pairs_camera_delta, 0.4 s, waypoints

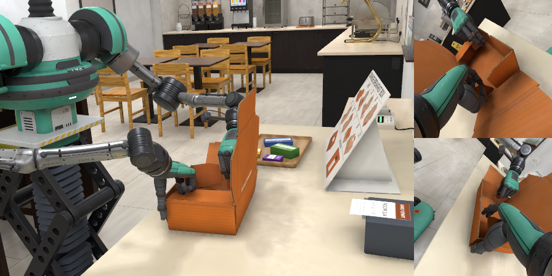R -76 154 1056, 11 92 39, 47 -39 79, 86, tips 15 -4 124, 24 97 125, 7 97 125, -10 40 65, -21 39 60. L 70 112 1221, 16 98 15, 38 -20 90, 0, tips 19 -42 105, 18 -56 109, 6 -46 62, -10 -43 56, -22 -42 51. Base. Camera 495, -5 -96 -28

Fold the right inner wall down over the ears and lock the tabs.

R: position x=-4 y=-35 z=-11 rotation rx=+0.0 ry=+0.2 rz=+0.2 grip=-1 thumb thumb_x=-3 thumb_y=+2 thumb_z=+0 index index_x=+0 index_y=-1 index_z=+0 middle middle_x=+0 middle_y=+1 middle_z=+1 ring ring_x=+0 ring_y=+0 ring_z=+0 little little_x=+0 little_y=+0 little_z=+0 | L: position x=+0 y=+3 z=+1 rotation rx=+0.1 ry=+0.0 rz=+0.4 thumb thumb_x=+4 thumb_y=-16 thumb_z=-11 index index_x=+3 index_y=+12 index_z=-7 middle middle_x=+0 middle_y=+1 middle_z=+1 ring ring_x=+0 ring_y=+1 ring_z=+0 little little_x=+0 little_y=+0 little_z=+0 | base forward=+0 left=+0 turn_left=+0.0
